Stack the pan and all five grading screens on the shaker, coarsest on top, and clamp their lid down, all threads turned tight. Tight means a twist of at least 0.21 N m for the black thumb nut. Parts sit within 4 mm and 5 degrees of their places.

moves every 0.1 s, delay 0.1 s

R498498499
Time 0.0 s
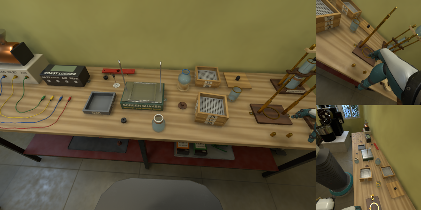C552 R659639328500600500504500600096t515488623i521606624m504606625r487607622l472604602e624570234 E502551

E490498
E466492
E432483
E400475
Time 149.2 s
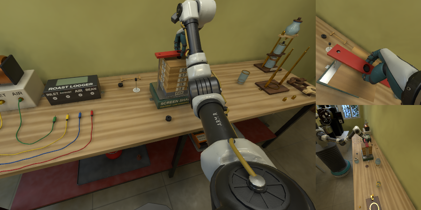C544 R533576428499600499472500596037t514520624i523572625m506572625r490543556l478542551e540570338 E458540

R502497497
hold
R502497498
hold
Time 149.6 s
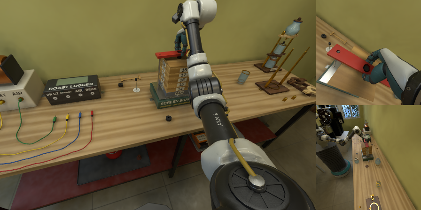C544 R533576428499600500472500596037t514521624i523573625m506573625r490543556l478542551e541571338 E458540

R501497499
R500497499
R499496499
R499497499
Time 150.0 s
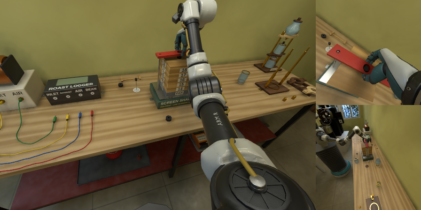C544 R534576428500600499472500596037t514521624i523573625m506573625r490543556l478542551e541570338 E458540

R498497499
R499497497
hold
R501498496
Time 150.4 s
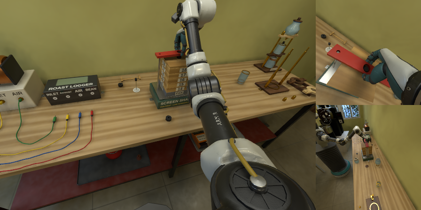C544 R533576428500600499472500596037t514520624i523573625m506573625r490543556l478542551e540570339 E458540

hold
hold
hold
R499501497
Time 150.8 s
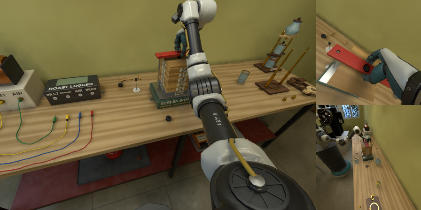C544 R533576428499600499472500596037t514520624i523573625m506573625r490543556l478542551e541570338 E458540

R499505497500500499500
R500507497
R500506498
R500504498
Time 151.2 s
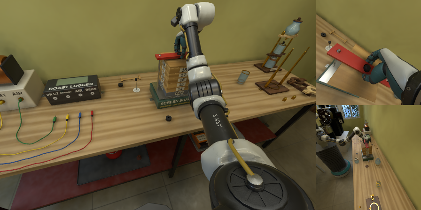C544 R533579428500600500472501596037t514520624i523572625m506573625r490543556l478542551e541572338 E458540

hold
R500503498
hold
R500503498
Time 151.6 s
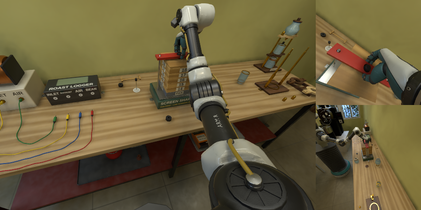C544 R533579428500600500472500596037t514521624i523572625m506573625r490543556l478542551e542573338 E458540

hold
R500497498500500500500
hold
hold
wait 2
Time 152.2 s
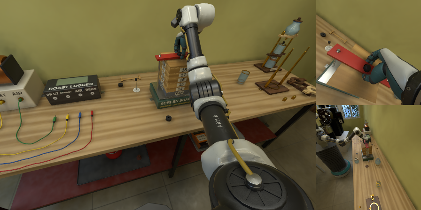C544 R533579428500600500472500596037t514520624i523573625m506573625r490543556l478542551e542573337 E458540

hold
R500497498
hold
R500498498t501510498i500495499m500494498
Rt500502500i500499500m500499500
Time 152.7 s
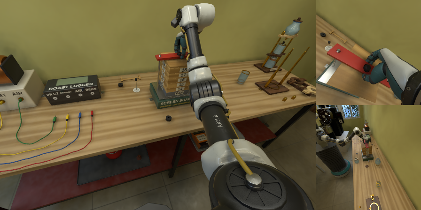C544 R533579428500600500472500596037t514520624i523573625m506573625r490543556l478542551e542573338 E458540

Rt500498500i500502500m500502500
Rt500497500i500504500m500504500
Rt500494500i500507500m500507500r500499501l500500501
Rt500493500i500507500m500507500r500498503l500498504
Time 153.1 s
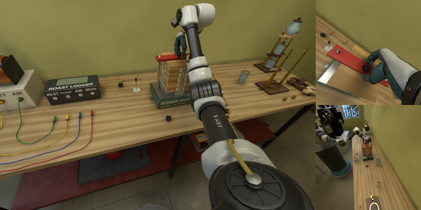C544 R533579428500600500472500596041t514518624i523574625m506575625r490543556l478542551e542573338 E458540

Rr500497505l500499503
Rt501498500r500498506l500499504
hold
Rl501498504
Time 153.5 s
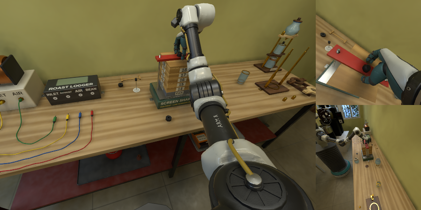C544 R533579428500600500472500596054t514512624i523581625m506581625r490541560l478541554e542573338 E458540

R499497498r500500502
R499493497499500500500r500500502l501499503
R499486497r500500502
R500477497r500500502
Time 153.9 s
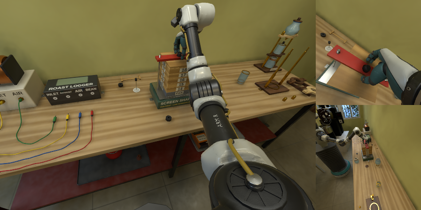C544 R533578428500600499472501596054t515512624i523581625m506581625r490540564l479539558e541572338 E458540

R500472496l500500501
R500475496
R499481497
R500490497
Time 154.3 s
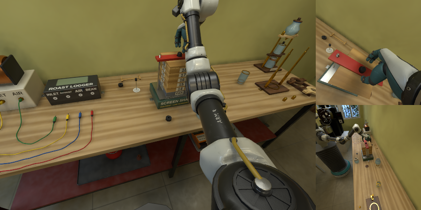C544 R533569427500600499472501596054t515512624i523581625m506582625r490540566l479539560e537565340 E458540

hold
hold
R500498498
B501499502
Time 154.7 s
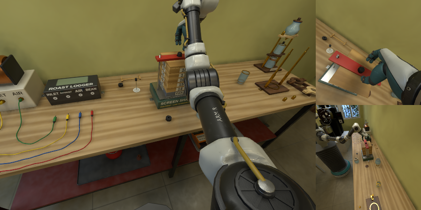C544 R533567427500600499472501596054t515512624i523581625m506582625r490540566l478539560e537564340 E458540

B505497512
B511493529
B518489546
B523485558
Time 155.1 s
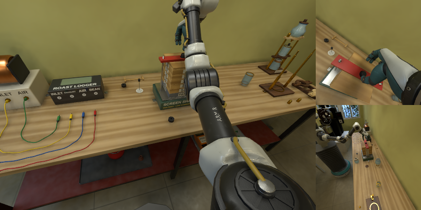C544 R533566428500600500472500596054t515512624i523581625m506581625r490540566l478539560e536564341 E458540

B526484565
B527484567
B525485564
B521486555
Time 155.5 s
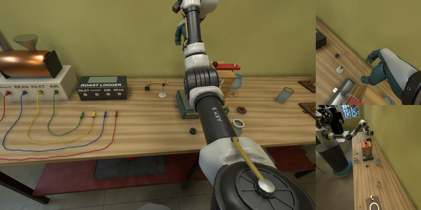C544 R533567427500600499472501596054t515512624i523581625m506582625r490540566l478539560e536563339 E458540

B515490540
B509495523
hold
hold
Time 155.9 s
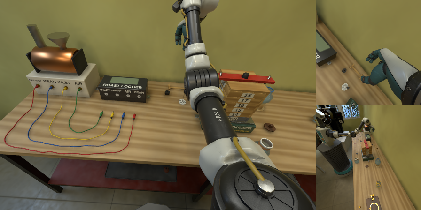C544 R533567427500600499472501596054t515512624i523581625m506582625r490540566l478539560e537564339 E458540

hold
hold
hold
hold
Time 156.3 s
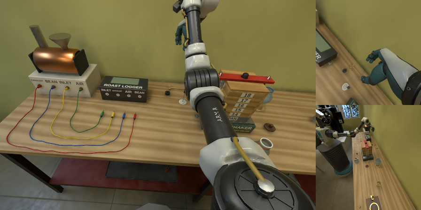C544 R533567427500600499472501596054t515512624i523581625m506582625r490540566l478539560e536564340 E458540

hold
hold
hold
hold
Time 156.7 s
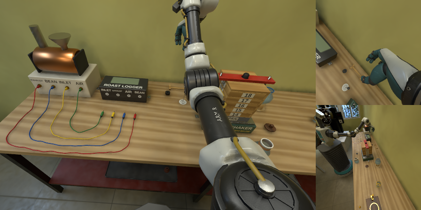C544 R533567427500600499472501596054t515512624i523581625m506582625r490540566l478539560e537564340 E458540

R499506499500501500500
R498515499500502500500t500505500i500498500m500497500l500500499
R497527500500504500500t500503500i500497500l501500500
R496535501500506500500t500506500r500500499l500500499
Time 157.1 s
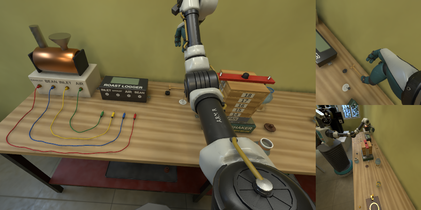C544 R533569428500600499473501596054t515512624i523581625m506581625r490540566l478539560e537566340 E458540

R494544501501509500500t500500499i501500500r499500500l500500501
R493549501501511500500t500499500i500499500r500500501
R494552502500511500500t500498500r500500501
R494551502500510500500
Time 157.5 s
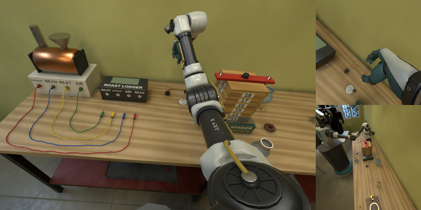C544 R531588429500600500486501599048t515516624i524579625m506579625r490540566l478539560e541580336 E458540

R493553502501510500500
R494552502501510500500
R494552502500511500500
R494550502500511500500
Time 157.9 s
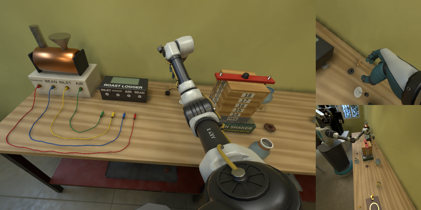C544 R528611430500600500500500600048t515515624i523578625m506579625r490540566l478539560e541591332 E458540

R494544502501509500500
R496537501501507500500
R498526500501505500500
R499516499
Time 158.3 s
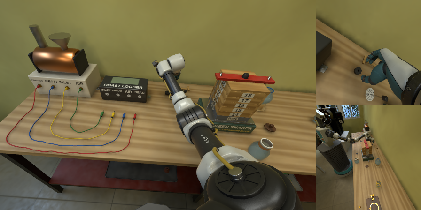C544 R526631432500600500514500599048t515515624i523578625m506579625r490540566l478539560e535596329 E458540

R499508499
R500503498
hold
hold
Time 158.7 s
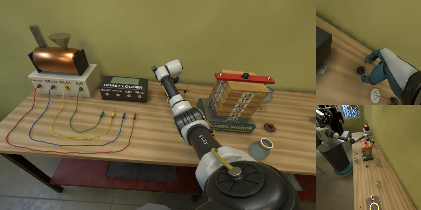C544 R526636432500600500516500599048t515515624i523578625m506579625r490540566l478539560e534598328 E458540

hold
R500498499
hold
R499501498500498500500
R499504497500495500500
